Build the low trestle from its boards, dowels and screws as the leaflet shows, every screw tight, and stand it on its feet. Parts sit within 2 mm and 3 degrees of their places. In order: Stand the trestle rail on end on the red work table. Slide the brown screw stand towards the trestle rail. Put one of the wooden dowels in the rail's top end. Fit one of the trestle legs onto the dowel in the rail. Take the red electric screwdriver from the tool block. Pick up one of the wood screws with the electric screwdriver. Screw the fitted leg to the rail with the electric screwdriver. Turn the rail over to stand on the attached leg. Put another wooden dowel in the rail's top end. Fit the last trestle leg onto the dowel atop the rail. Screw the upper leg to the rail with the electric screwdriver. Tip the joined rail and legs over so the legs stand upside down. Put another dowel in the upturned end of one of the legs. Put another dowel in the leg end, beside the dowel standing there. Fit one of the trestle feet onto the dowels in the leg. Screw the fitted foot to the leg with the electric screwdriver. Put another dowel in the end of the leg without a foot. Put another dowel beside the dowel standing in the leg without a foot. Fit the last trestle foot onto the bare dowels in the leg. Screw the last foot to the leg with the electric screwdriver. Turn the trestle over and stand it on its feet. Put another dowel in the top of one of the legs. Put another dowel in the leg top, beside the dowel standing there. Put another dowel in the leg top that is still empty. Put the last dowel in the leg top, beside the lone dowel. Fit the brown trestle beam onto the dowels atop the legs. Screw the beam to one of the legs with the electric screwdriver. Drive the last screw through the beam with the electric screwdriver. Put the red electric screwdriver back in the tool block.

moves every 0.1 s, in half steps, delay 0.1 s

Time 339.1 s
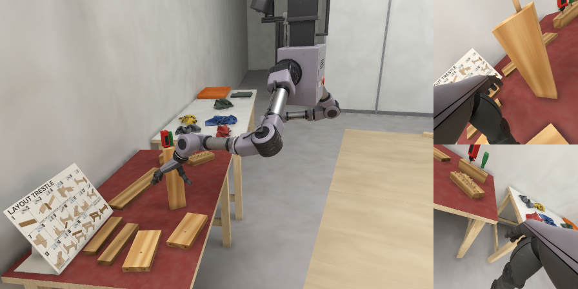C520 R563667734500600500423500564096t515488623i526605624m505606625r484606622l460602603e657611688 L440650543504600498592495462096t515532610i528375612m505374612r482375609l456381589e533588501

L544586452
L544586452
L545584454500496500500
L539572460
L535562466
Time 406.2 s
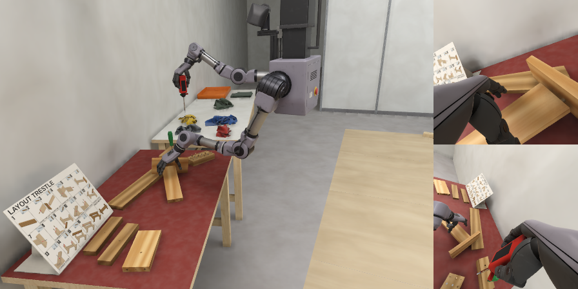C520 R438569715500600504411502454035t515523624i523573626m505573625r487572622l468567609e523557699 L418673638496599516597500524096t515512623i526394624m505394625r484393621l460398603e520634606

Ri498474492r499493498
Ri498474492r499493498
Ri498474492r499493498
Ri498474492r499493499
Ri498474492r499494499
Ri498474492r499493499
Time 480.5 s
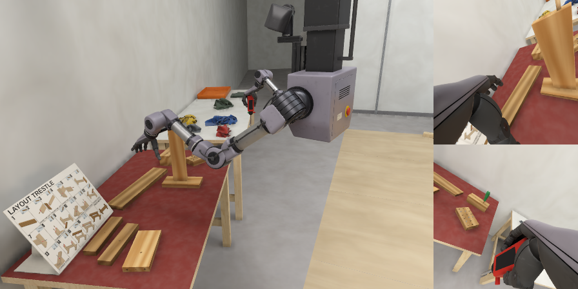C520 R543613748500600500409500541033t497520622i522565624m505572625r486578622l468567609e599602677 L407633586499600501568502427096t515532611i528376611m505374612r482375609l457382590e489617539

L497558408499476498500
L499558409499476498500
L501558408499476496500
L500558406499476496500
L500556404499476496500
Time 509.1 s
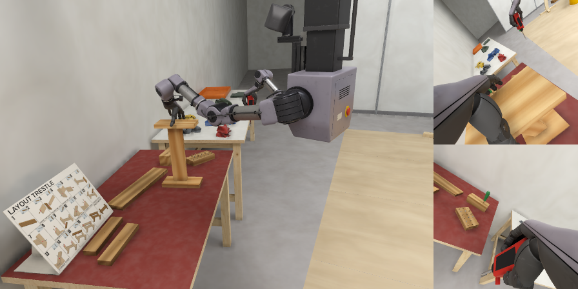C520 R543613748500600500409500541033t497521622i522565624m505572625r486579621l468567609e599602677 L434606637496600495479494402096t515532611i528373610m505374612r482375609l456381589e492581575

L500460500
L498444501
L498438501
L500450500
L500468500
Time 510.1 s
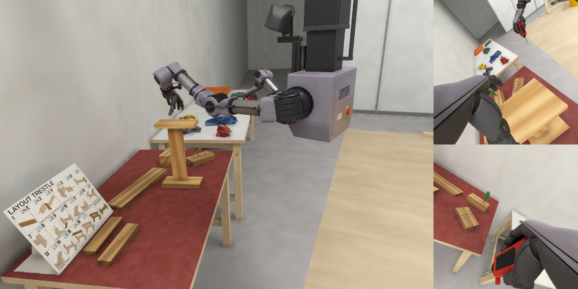C520 R543613748500600500409500541033t497521622i522565624m505572625r486579621l468567609e599602677 L434592637496600495479494402096t515532611i528375611m505374612r482375609l456381589e490570576

B513483527
B523471545
B530463558
B534459564
Rt514545483i499480491m501484494r500494500 B532461561
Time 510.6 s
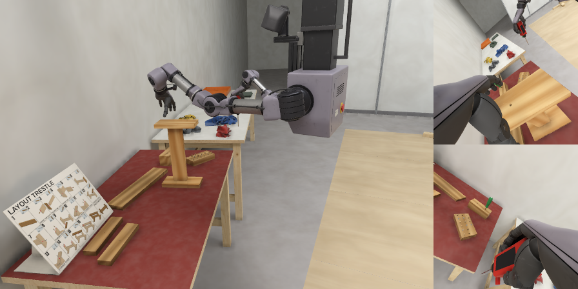C520 R517613755500600500404500529033t497521622i522565624m505572625r486579621l468567609e585602689 L425592630497600495492494400096t515532611i528375611m505374612r482375609l456381589e489570577

B525469549
B516480533
B508490516
B505490514
B508479528
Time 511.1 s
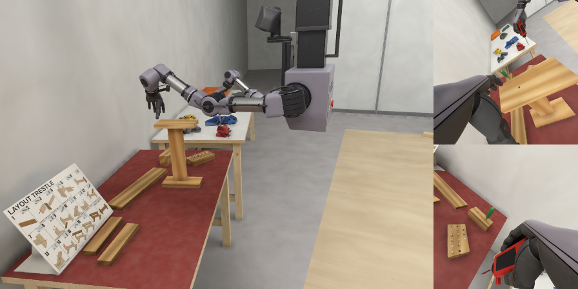C520 R491613758500600500401500516032t496521621i522564623m505572624r486579622l468567609e564602704 L416591622498600494505494400096t515532611i528375611m505374612r482375609l456381589e486570578

B515465546
B520456558
B523452563
B521456558
B516464547
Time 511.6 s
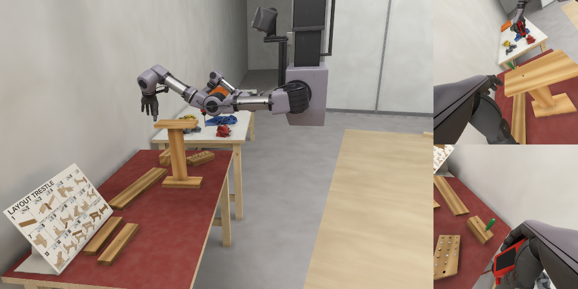C520 R461613758500600500400500498032t495521621i522564623m505572624r486579622l468567609e545602716 L411592611499600494523494403096t515532611i528375611m505374612r482375609l456381589e488570580

B509479528
Rt516545484r500494499
hold
hold
hold
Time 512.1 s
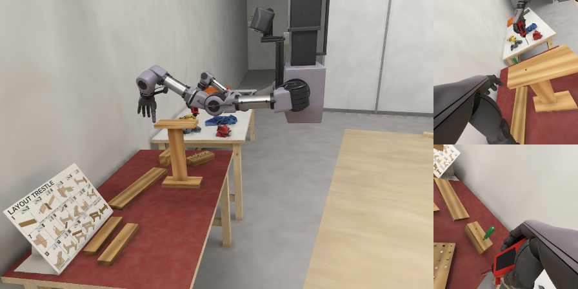C520 R449613756500600500400500491032t496521622i522564623m505572624r486579622l468567609e533602722 L410592606499600494530494405096t515532611i528375611m505374612r482375609l456381589e489570581

hold
hold
hold
R502510487500504500500
R502524471502510499500
R505544454503516501500
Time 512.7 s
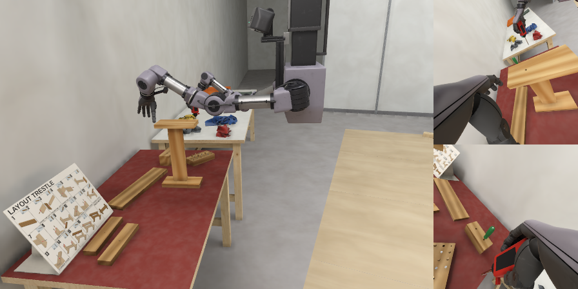C520 R449613756499600500400499492032t496521622i522564623m505572624r486579622l468567609e533603722 L410591606499600494530494405096t515532611i528375611m505374612r482375609l456381589e489570581

R505554443503520501500
R507560438503522501500
R507562436504522501500
R507562436504522499500
R506562434502522499500
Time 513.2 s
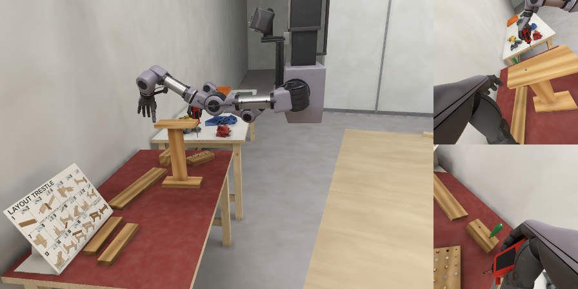C520 R451627742499600503400499509032t496521622i522564623m505572624r486579622l468567609e539620711 L410592606499600494530494405096t515532611i528375611m505374612r482375609l456381589e489570581

R504554441502520499500
R504546452503516501500
R503532467502512499500
R503518480502506499500
R501506491
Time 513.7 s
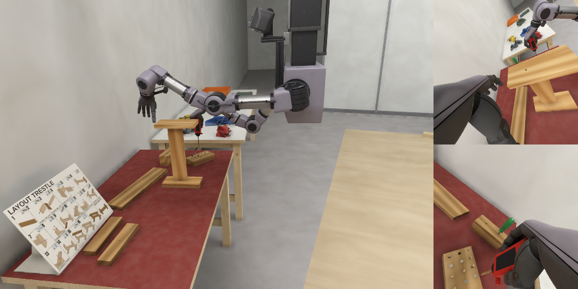C520 R453641728499600504403498525032t496521622i522564623m505572624r486579622l468567609e543631695 L410592606499600494530494405096t515532611i528375611m505374612r482375609l456381589e489570581

R499502496
Rt517545483m501484494r500494499
hold
hold
hold
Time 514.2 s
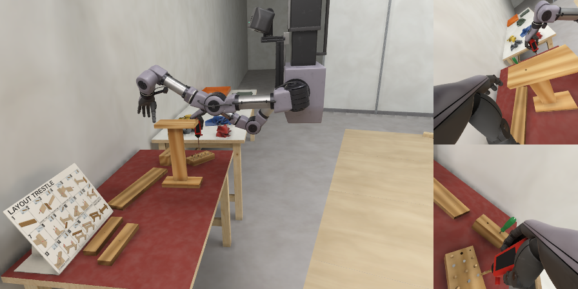C520 R453642727500600505403498526033t497520622i522565624m505572624r486578621l468567609e543631693 L410592606499600494530494405096t515532611i528375611m505374612r482375609l456381589e489570581

hold
hold
R500498500
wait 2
R500506500502502499500
R500514500
R499520498
R498518501
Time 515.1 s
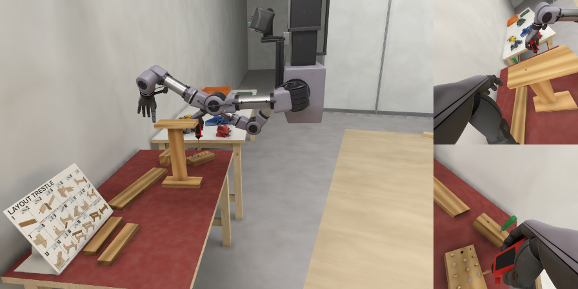C520 R453645727500600505404499527033t497520622i522565624m505572624r486578621l468567609e543632693 L410592606499600494530494405096t515532611i528375611m505374612r482375609l456381589e489570581

R498514501
R500510500
R500510500t515546483m501484494r500495500
R500510500
R500510500
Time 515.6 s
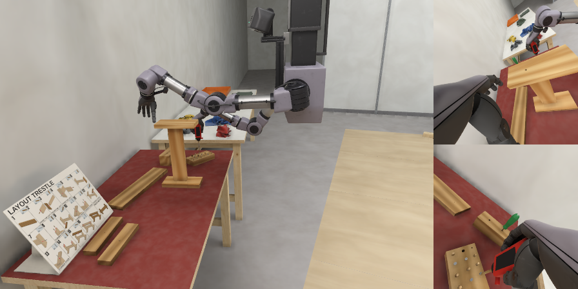C520 R452648727500600505404498527033t497521622i522565623m505572624r486579622l468567609e545633692 L410592606499600494530494405096t515532611i528375611m505374612r482375609l456381589e489570581

R502512499
R502514499
hold
R504514499
hold
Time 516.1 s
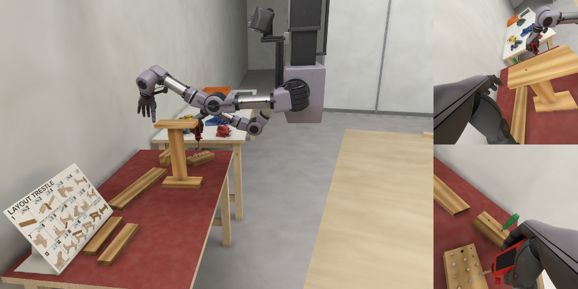C520 R452648727499600506404498527032t496521622i522564623m505571624r486579622l468567609e545633692 L410591606499600494530494405096t515532611i528375611m505374612r482375609l456381589e489570581

hold
hold
R504504499
R504496499
R502486499
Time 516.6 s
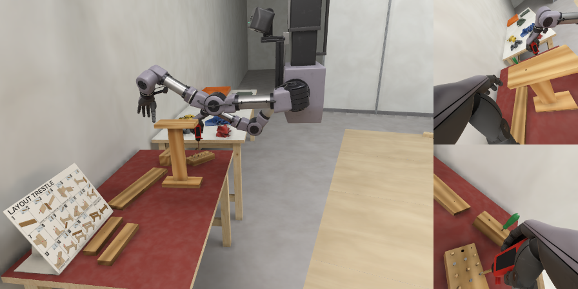C520 R452649727500600506404498527032t496521622i522564623m505572624r486579622l468567609e545633692 L410592606499600494530494405096t515532611i528375611m505374612r482375609l456381589e489570581

R500474500
R498460501
R498456501
R498452501
R500456500
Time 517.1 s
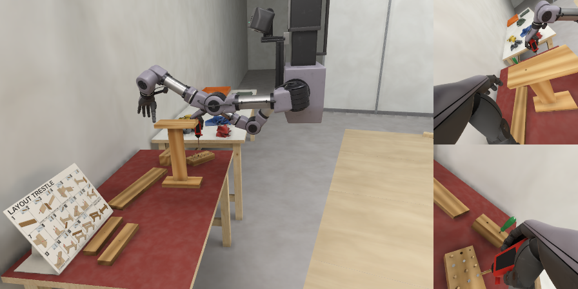C520 R453641727500600505404498527033t496521622i522564623m505572624r486579622l468567609e543632693 L410591606499600494530494405096t515532611i528375611m505374612r482375609l456381589e489570581

R500466500
R500478500
R500488500
hold
hold
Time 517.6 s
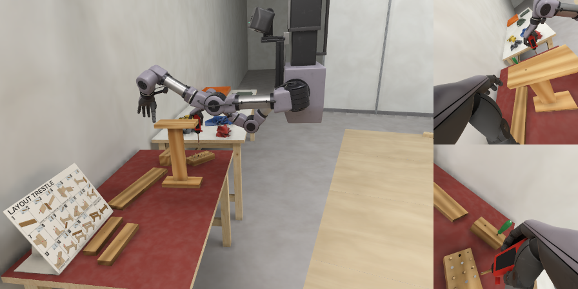C520 R453635726500600505404499527033t496521622i522564623m505572624r486579622l468567609e540629693 L410592606499600494530494405096t515532611i528375611m505374612r482375609l456381589e489570581

hold
R497518499502500499500
R497536497504500499500
R498540494504500499500
R498526494
R499512498503500501500
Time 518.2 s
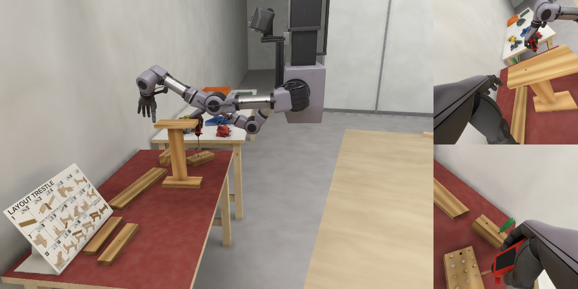C520 R452641726501600507404499527033t496521622i522564623m505572624r486579622l468567609e542631692 L410592606499600494530494405096t515532611i528375611m505374612r482375609l456381589e489570581

hold
hold
hold
hold
R498506501
R498514501502498499500
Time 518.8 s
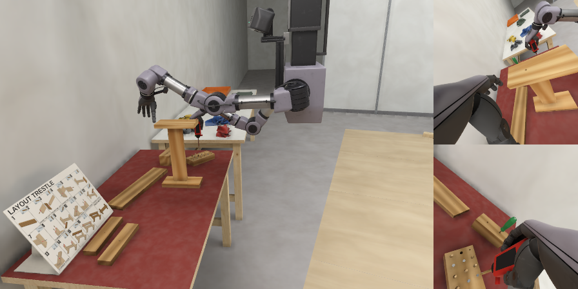C520 R452643726500600508404498527033t496521622i522564623m505572624r486579622l468567609e542632691 L410592606499600494530494405096t515532611i528375611m505374612r482375609l456381589e489570581

R498520501
R498518501
R500514500
R500510500
R500510500t517546483i499480492r500494499
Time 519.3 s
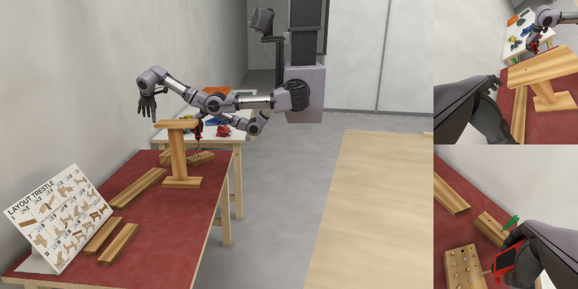C520 R452647726500600508403498526033t496521622i522564623m505572624r486579622l468567609e544633690 L410592606499600494530494405096t515532611i528375611m505374612r482375609l456381589e489570581

R501510502
R501510502
R500510500
R500512500
R502514499
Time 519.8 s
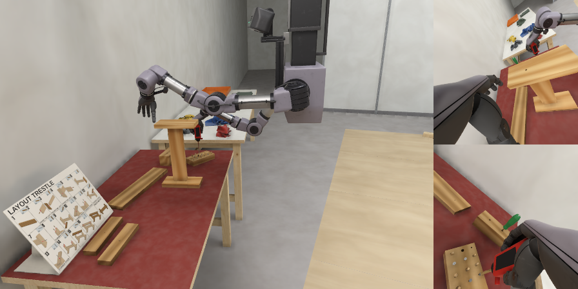C520 R452649726500600509403498526033t497520622i522565623m505572624r486578622l468567609e544633690 L410591606499600494530494405096t515532611i528375611m505374612r482375609l456381589e489570581

hold
hold
hold
R504512499
R504506499
